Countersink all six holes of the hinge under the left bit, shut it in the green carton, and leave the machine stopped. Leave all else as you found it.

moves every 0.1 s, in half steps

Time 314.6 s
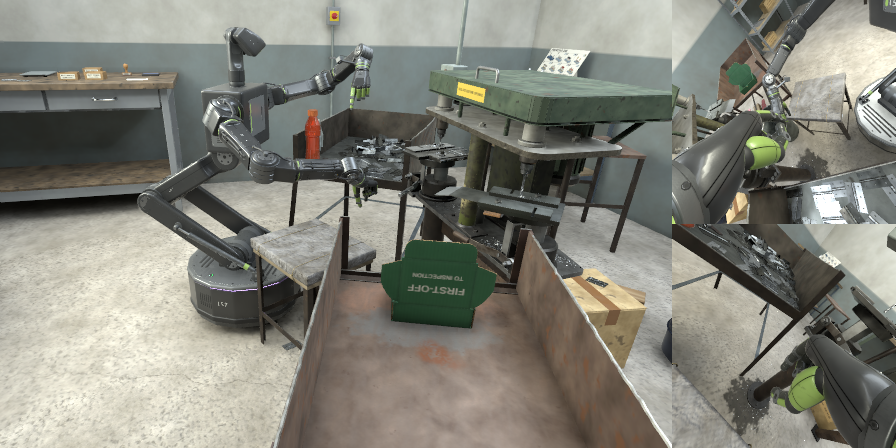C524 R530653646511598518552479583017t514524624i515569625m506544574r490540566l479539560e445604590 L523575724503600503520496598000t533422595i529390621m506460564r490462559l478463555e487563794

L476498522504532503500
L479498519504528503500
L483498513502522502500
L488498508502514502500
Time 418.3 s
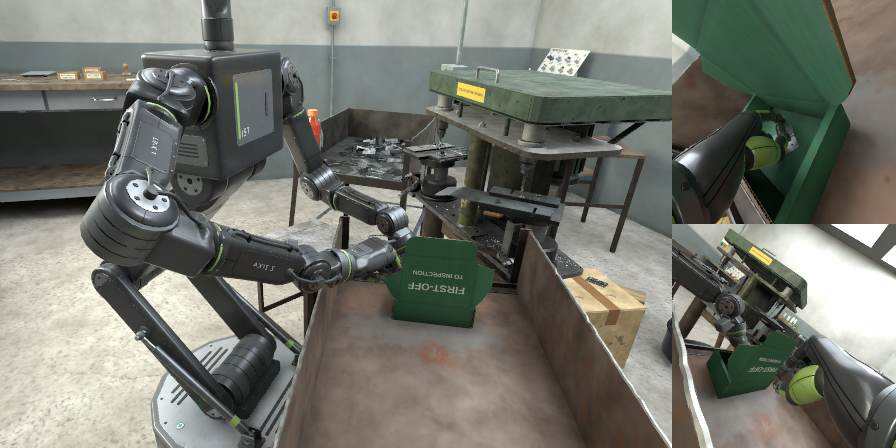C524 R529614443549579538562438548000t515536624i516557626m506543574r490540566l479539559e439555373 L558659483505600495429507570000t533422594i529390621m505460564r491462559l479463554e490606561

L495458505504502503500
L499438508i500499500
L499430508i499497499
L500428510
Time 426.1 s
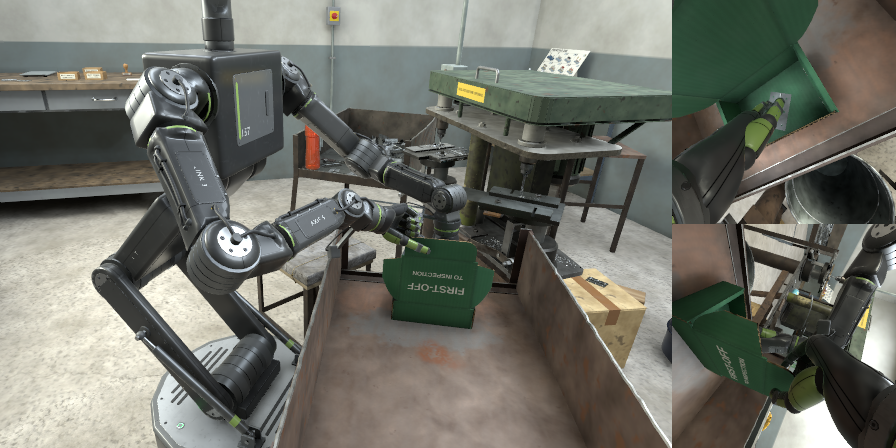C524 R553609467588543480517510598019t515523624i515570626m506543574r490540566l479539559e461579394 L567648498503585553503447585030t555396575i526357597m504346601r483355598l460378586e522585550

Rt500504500i500494500 Lm497502502l500499498
Rt500504500i501494500 Lm497501500l500499498
Rt500504500i501494500 Lm497500500
Rt500504500i501494500 Lm497501500l499499498
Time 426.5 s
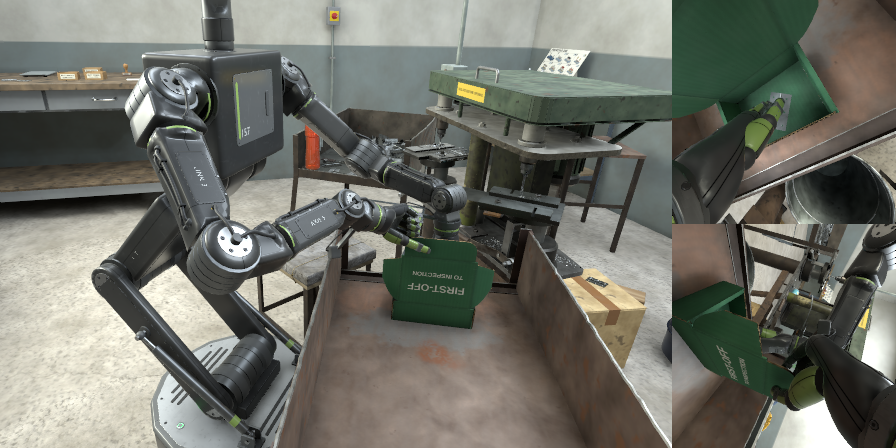C524 R553609467588543480517510598010t515527624i516563626m506543574r490540566l479539559e461579394 L567648498503585553503447585030t555396575i526357597m504346601r483355598l461378587e522585550

Rt499504500i500494500 Lm497501501
Rt499504500i500494500
R498498500t500505500i501494500 Ll500498498
Rt500505500i501493499 Lm498502502
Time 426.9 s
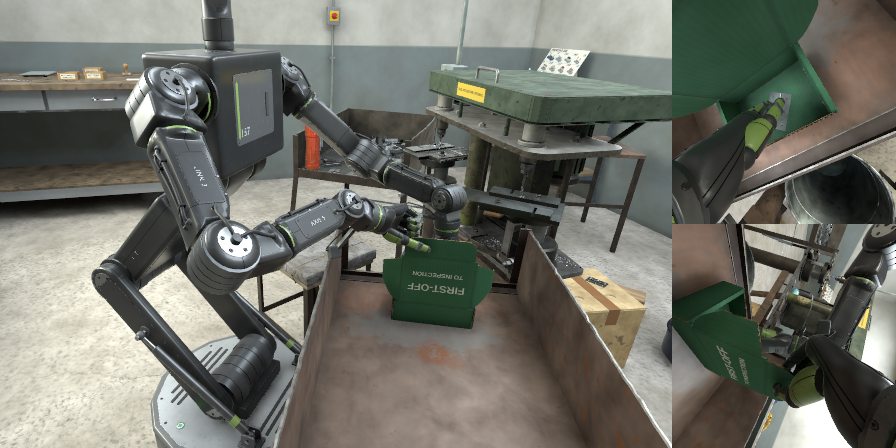C524 R553609467588543480517510598002t515532624i516556626m506543574r490540566l479539559e461579394 L567648498502585553503447585030t555396575i526357597m504345600r483355598l460379587e522585550

Rt500505500 Lm498502503l500498497
Rt500503500
Rt501511496i501490496m500500499r500500499l500500499 Lm498503503l500499498
Rt503527488i505475487m500500497r500500497l500500498 Ll500498498
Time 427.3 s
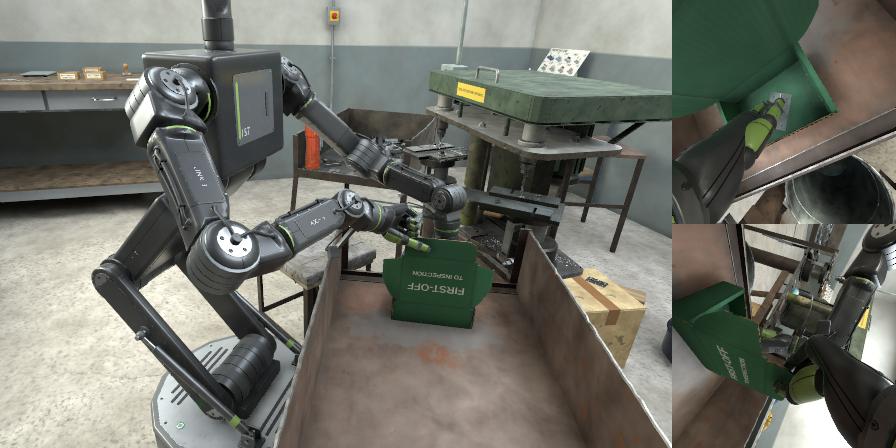C524 R552609467588543480517510598000t515536625i517550625m506544574r490540566l479539559e461579394 L567648498503585553503447585030t555396575i526357597m504346601r483355598l461379587e522585550

Rt506539478i509463475l501500497 Lm498503503
Rt506539477i509463474m500500497r500500497
Rt506540477i509463474m500500497r500500497l501501497 Lm498503504l499499498
Rm500500497r500500497
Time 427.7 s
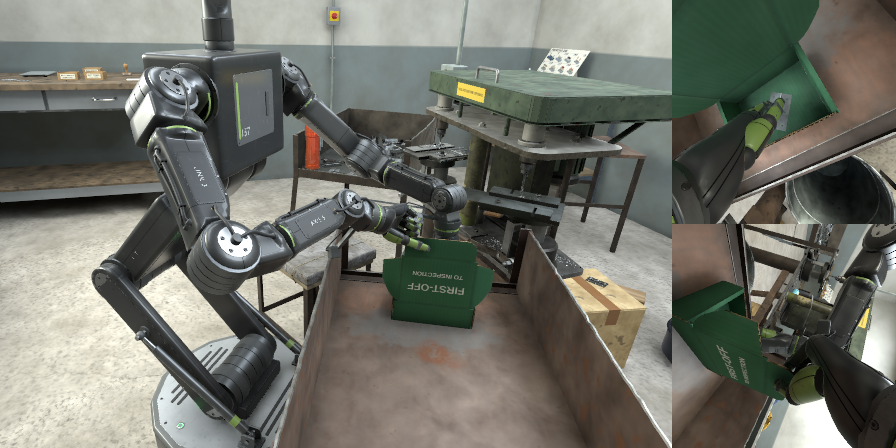C524 R553609467588543480517510598000t515537624i517548624m506545572r490540562l479539556e461579394 L567648498503585552503447585030t555396575i526357597m504346601r483355598l460377585e522585550

R496498501m500500497r500500497l500500498
Rm500500497r500500497l500500498 Ll500499499
hold
Rm500500497r500501498l500501498 Ll500498498
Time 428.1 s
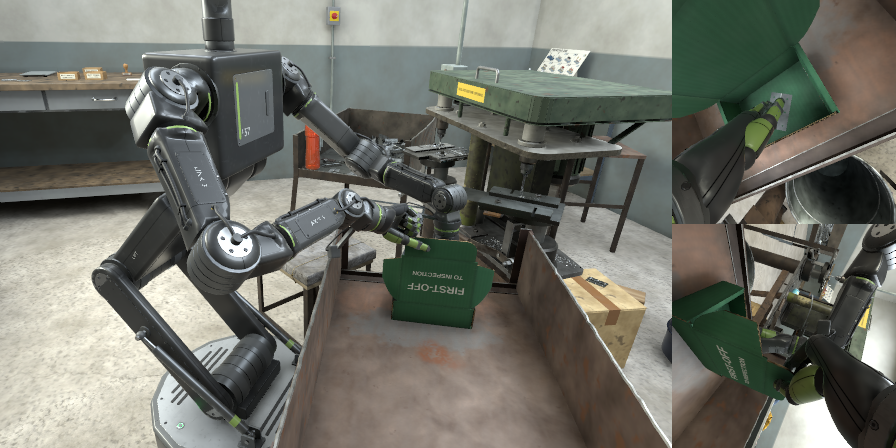C524 R553609467588543480518510598000t515537624i517548624m506546570r490540559l479540553e461579394 L567648498503585552503448585030t555396575i526357597m504346602r483355598l460377586e522585550

Lm497503504l500498498
hold
R496500501494498501500m500500497r499501499l500501499
R496500501485498504500 Lm498505505
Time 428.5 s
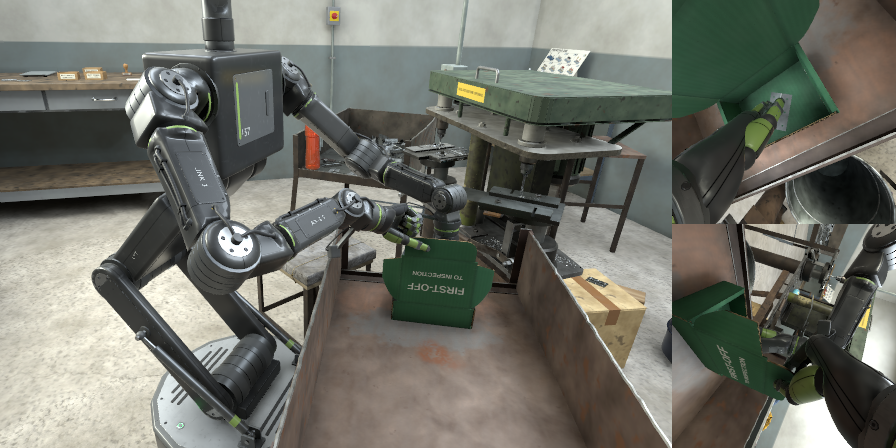C524 R553609467588543480517511598000t515537624i517549624m506546567r490541557l479541552e461579394 L567648498503585552503447585030t555396575i526357597m504346602r483355598l460376584e522585550

R497500504477498504500 Ll500501500
R497502504473500505500t505539477i509462473m500499498r500501499
R497502504467500504500 Lm498503503l500501501
R498504502464500506500
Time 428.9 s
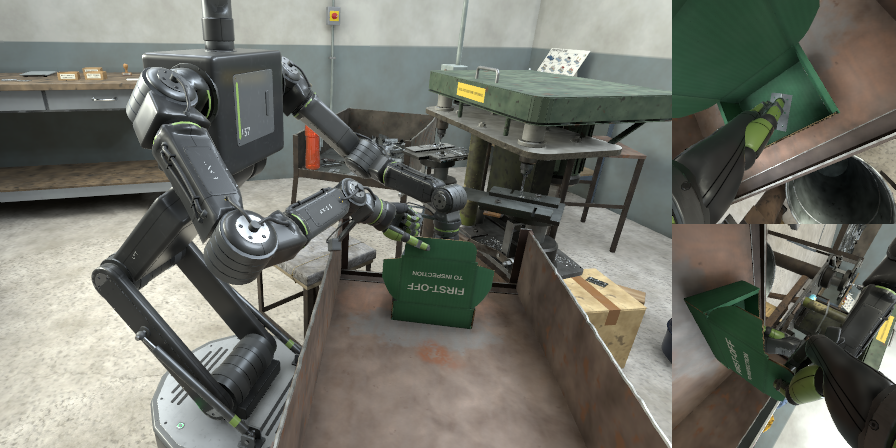C524 R553609468587541472516531594000t516538624i517549625m506546565r490542556l478542551e468575396 L567648498503585552503448585030t555396575i526357597m504347602r483355598l460377584e522585550

R496504501464500508500m500499498r500501499
R496506501462500508500
R496508499462500506500 Lm498504504
R496512499462500508500
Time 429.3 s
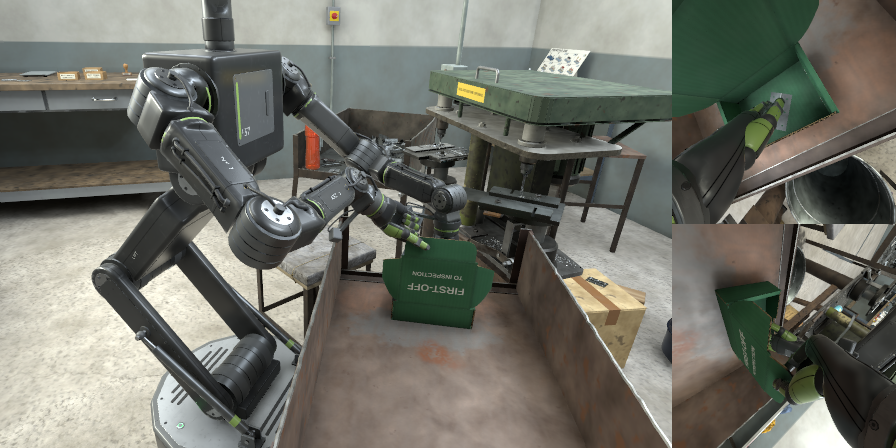C524 R553610468585536462514555583000t517537624i517549625m506545563r490543556l478542551e476571401 L567648498503585552503448585030t555396575i526357597m504346601r483355598l460377585e522585550

R496514497462502508500
R496516497462502508500
R495518495462502508500
R495520495462502510500 Lm498505505
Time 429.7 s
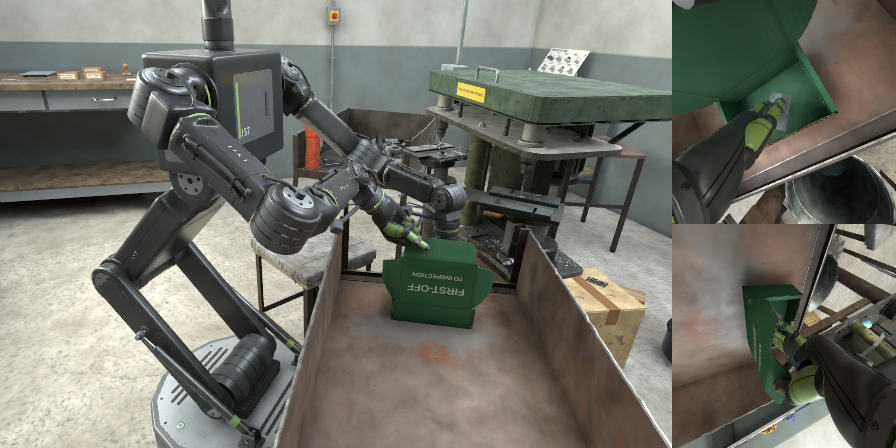C524 R553611468584528453512575565000t517536624i517548624m506545563r490543556l478542551e483569408 L567648498503585552503447585030t555396575i526357597m504346601r483355598l460377585e522585550

R495522493462502510500
R495522493464500508500 Lm498505506
R495524493464500508500 Lm499506506
R495522493464502508500
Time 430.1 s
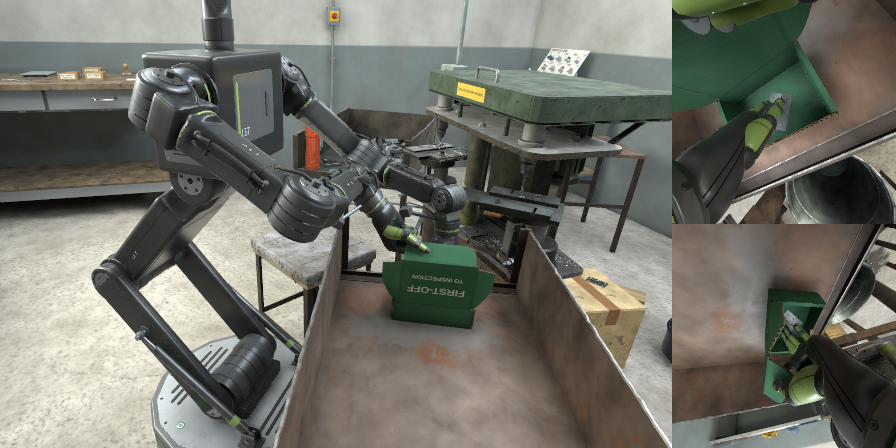C524 R552613466583518446508590542000t516536624i517547624m506545563r490543556l478542551e489567416 L567648498503585552503448585030t555396575i526357597m504346601r483355598l460377585e522585550

R495520493464502508500 Lm499505506
R495520491464500508500 Lm499506507
R493520491462500508500
R494520489462500508500 Lm498506506
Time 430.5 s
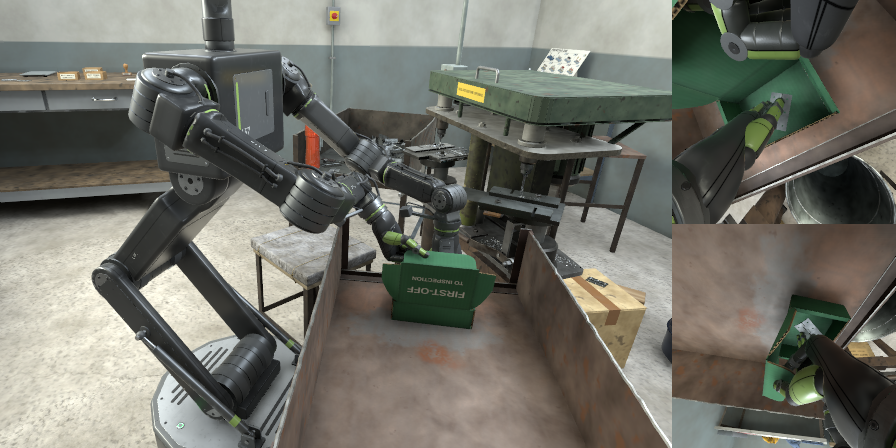C524 R552616465582507443503599516000t515536624i517547624m506545563r490543556l478542551e492567424 L567648498503585552503448585030t555396575i526357597m504346602r483355598l460377585e522585550

R494520489464500508500
R494518489466502506500
R493516491468502507500e493526531
R495516491473500505500e486534524 Lm498506507
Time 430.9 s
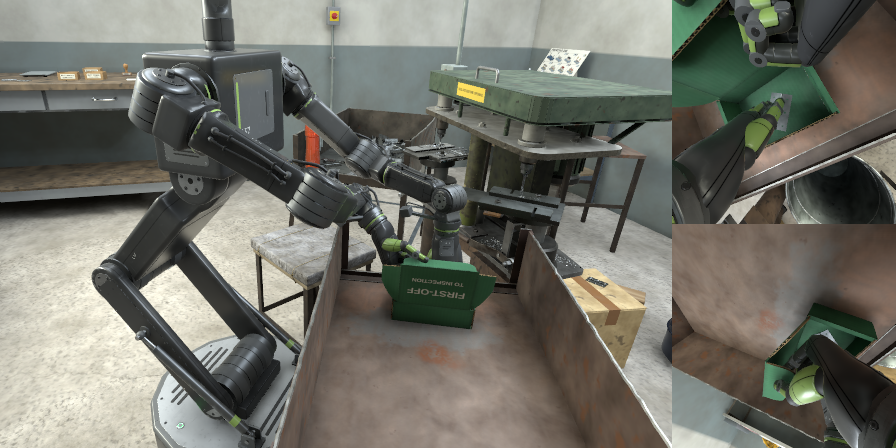C524 R552619463581495442499600490000t515536624i517547624m506545563r490543556l478542551e493570431 L567648498503585552503448585030t555396575i526357597m504347601r483355598l460377585e522585550

R495514493481500505500e487526516
R495510495487500504500e490518510 Lm498506507
R494506497493500503500
hold
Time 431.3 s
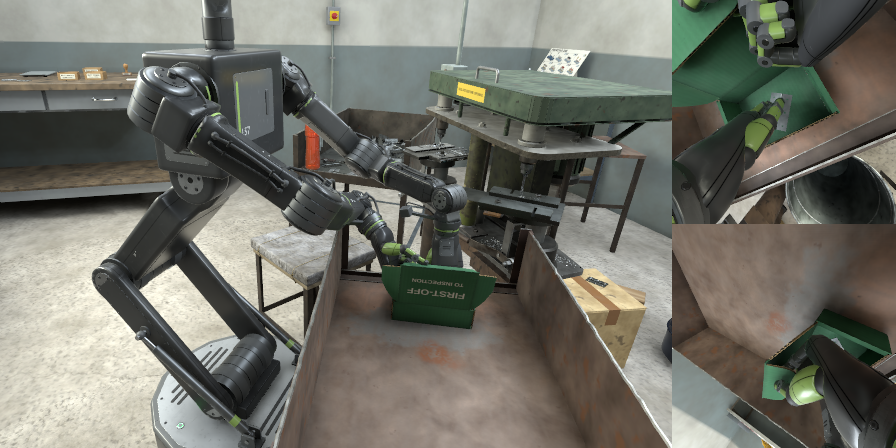C524 R552620462581491442497598480000t514537624i517547624m506545563r490543556l478542551e491574434 L567648498503585552503448585030t555396575i526357597m504347602r483355598l460377585e522584550

hold
R497500504506500501500 Lm498505506
R498496510514500498500e491512492
R499490518521500498500e486520489 Lm498504505
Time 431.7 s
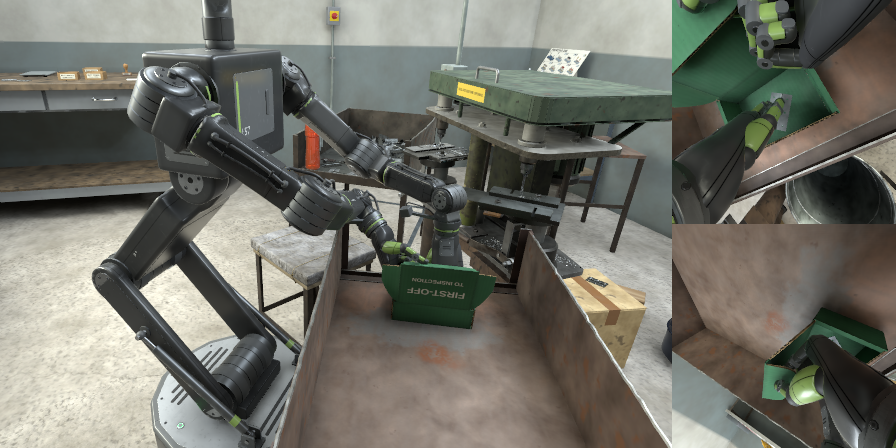C524 R552620463581493442498599484000t514537624i517547624m506545562r490543556l478542551e491574434 L567648498503585552503448585030t555396575i526357597m504347602r483355598l460377585e522584550

R500488522527500497500e482522489 Lm498505505
R500484524531500495500e482522489
R502482525534500494500e486516487
R502484525536500494500 Lm498504504
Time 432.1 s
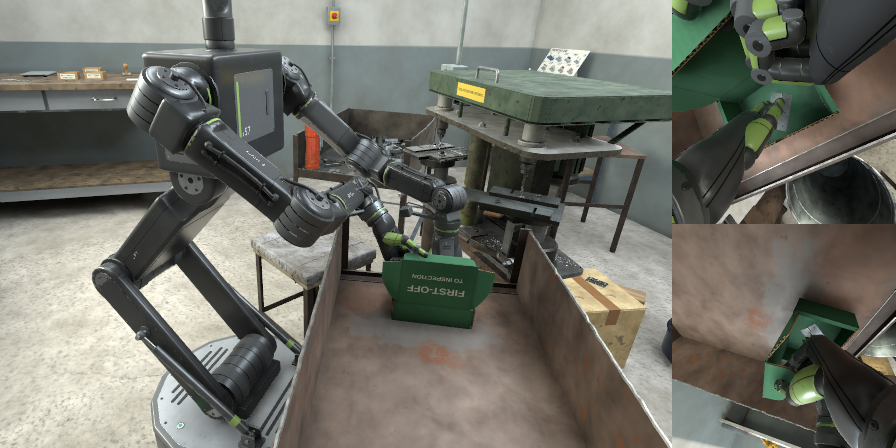C524 R553617469581503441501600506000t514537623i517548624m506545562r490543556l478542551e487579431 L567648498503585552503448585030t555396575i526357597m504347602r483355598l460377585e522584550

R502484525536498494500
R500486522531498495500 Lm498505504
R501488518525500494500
R500490514519500495500
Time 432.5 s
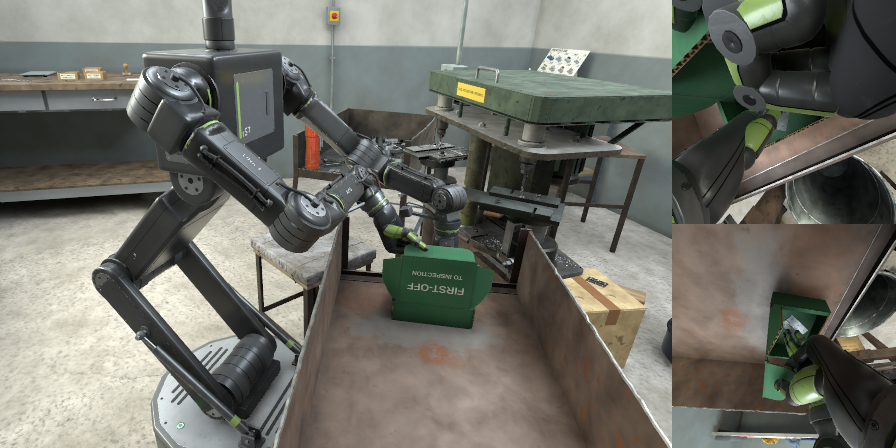C524 R554615473581513443505596528000t514538623i517548625m506545562r490543556l478542551e486580429 L567648498503585552503448585030t555396575i526357597m504347601r483355598l460377585e522584550

R498490510515500496500t505530486i507470482 Lm498506506
R499492506t501511496i502489495
Rt500499500i500501500
Rt500497500i500503500
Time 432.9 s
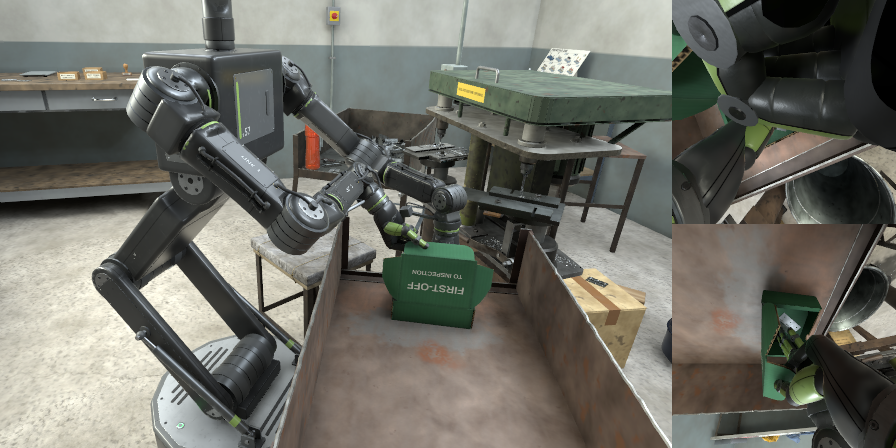C524 R554615475581516444506594535000t514537624i517550625m506545562r490543556l478542551e485580428 L567648498503585552503448585030t555396575i526357597m504347601r483355598l460377585e522584550

Rt500495500i500504500
Rt500486500i498518499m500499505r500498504l500499501
Rt500484500i498518500m500499504r500499504l500498505 Lm499506507
Rt500490500i498514500m500499508r500498507l500499504
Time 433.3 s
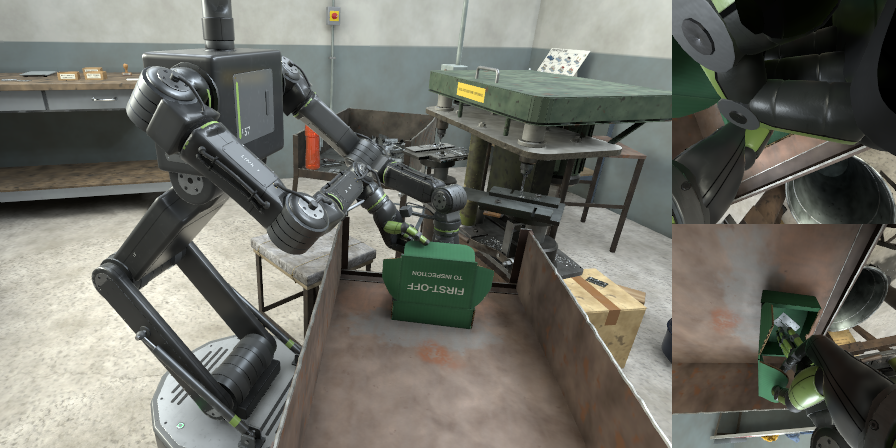C524 R554614475581515444506594535009t514527624i516560625m506544565r490542558l478541552e485580428 L567648498503585552503448585030t555396575i526357597m504347601r483355598l460377585e522584550

Rt500500501i499505501m500500505l500499503
Rr500500504l501498503 Lm499506507
Rt501504500m500500502r500500502l501499503
Rm500500502r500500502 Lm499505506
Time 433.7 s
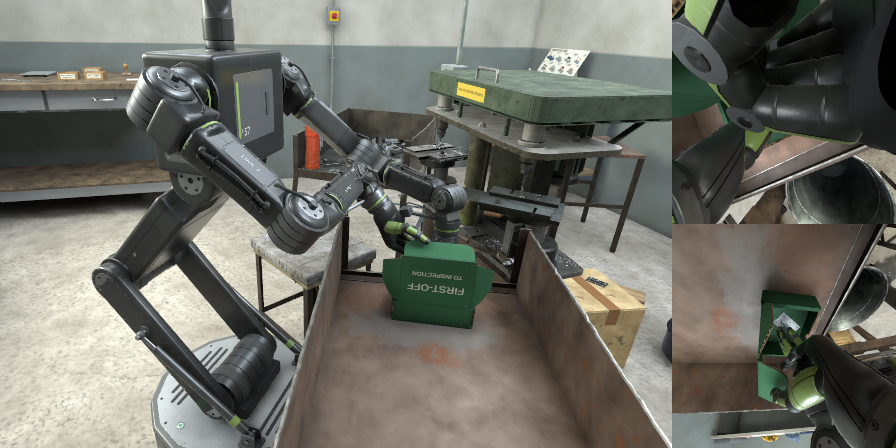C524 R554614475581515444506594535017t515524624i515570626m506543571r490541564l479539558e485580428 L567648498503585552503448585030t555396575i526357597m504347602r483355598l460377585e522584550

R496498501m500500502r500500502
R484496509m500500502l500500502
R470494519i500499500m500500502r500500501
R459490523l500500501
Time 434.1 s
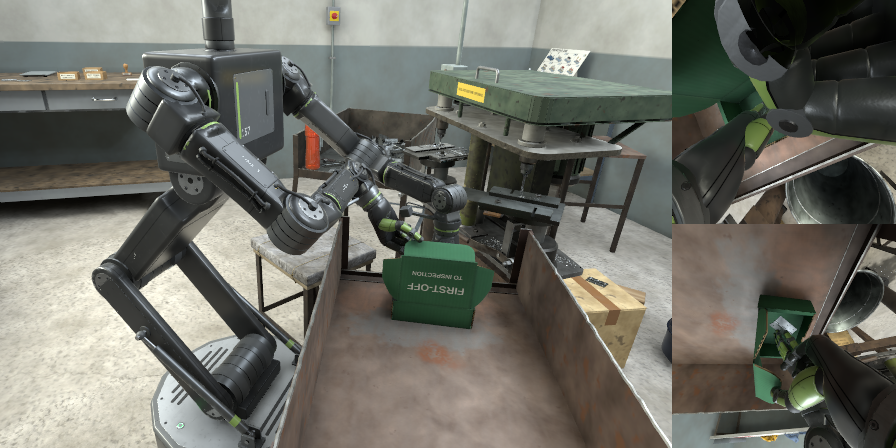C524 R549614478582515444506594535016t515525624i515569626m506543574r490541566l479539560e485581429 L567648498503585552503448585030t555396575i526357597m505346602r483355598l460377585e522584550

R457488527
R465482524504502501500
R477474518510508504500
R487464514517514505500
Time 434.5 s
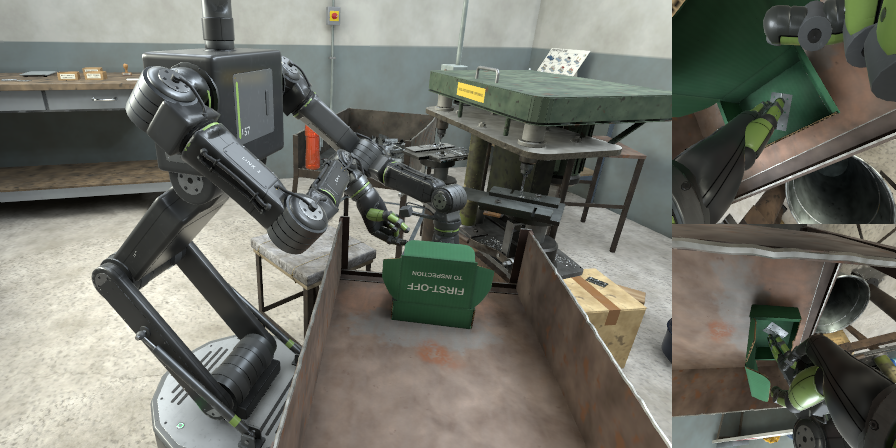C524 R543610483579520442506592539016t515525624i515569626m506543574r490540566l479539560e485582432 L567648498503585552503448585030t555396575i526357597m505346602r483355598l460377585e522584550

R496456511521520508500e516484515
R503450509525522508500e526470513
R505448507525522508500e529464509
R503452507523520508500e526466504 Lm498505505
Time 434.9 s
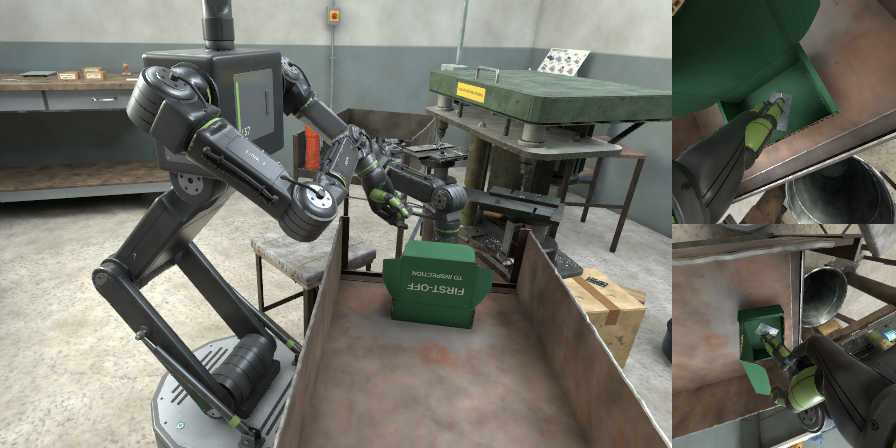C524 R543600485568535436508584554016t515525624i515569626m506543574r490540566l479539560e489577435 L567648498503585552503448585030t555396575i526357597m505346602r483355598l460377585e522584550

R503456505521518506500e522466504
R502468502517514505500e516472501
R502478500511510504500e512480500 Lm498506506
R500488500
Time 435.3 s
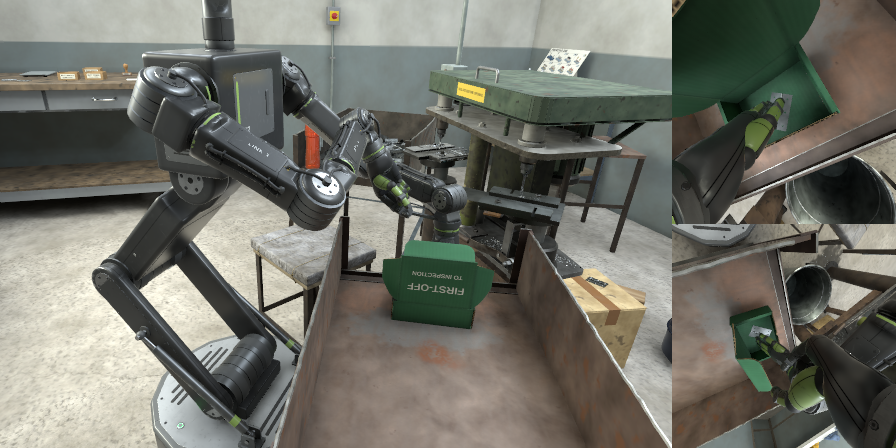C524 R543594485561545434510578562016t515525624i515569626m506543574r490540566l479539560e493571435 L567648498503585552503448585030t555396575i526357597m504347602r483355598l460377585e522584550

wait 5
R498498498
hold
hold
R499498494506504499500e500496490 L495492505
R498496489514506500500 L495476507
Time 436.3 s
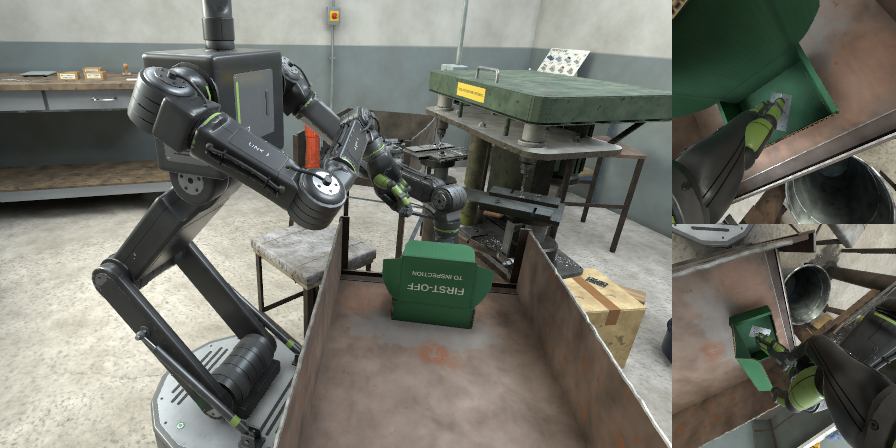C524 R543594485560546434511577563016t515525624i515569626m506543574r490540566l479539560e493571434 L567647498502585553503447585029t555396575i526357597m503348603r483355598l460377585e522584550

R497492483522508502500e496494465 L498462510m500504505
R495492481528510503500e491500460 L498452514m501497498
R496490477532512502500 L498440526m502495495
R496492477534512502500 L498430536
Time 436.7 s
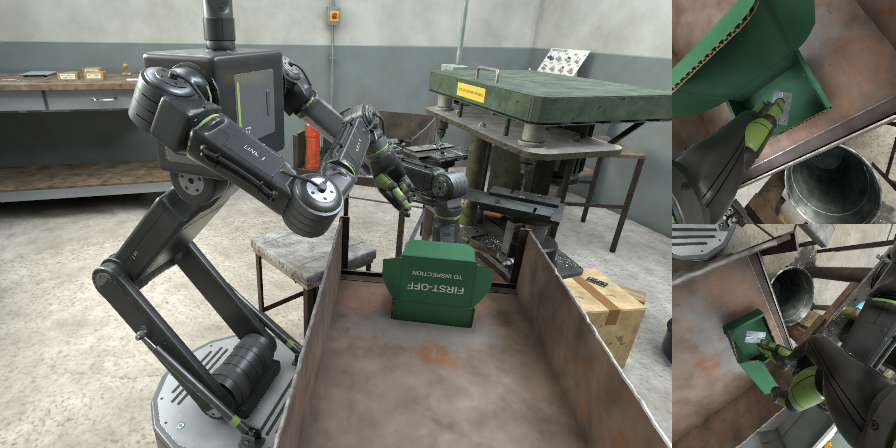C524 R543593481555559441515563576016t515525624i515569626m506543574r490540566l479539560e491572426 L567638502502583555503445583029t555396575i526357597m504349605r483355598l460377585e524582554

R496492477536512502500 L498422544m501498497
R496492475536512502500 L498416546500498502500
R497492473534514502500 L499416542494494501500
R496492475534512502500 L500422533488492500500
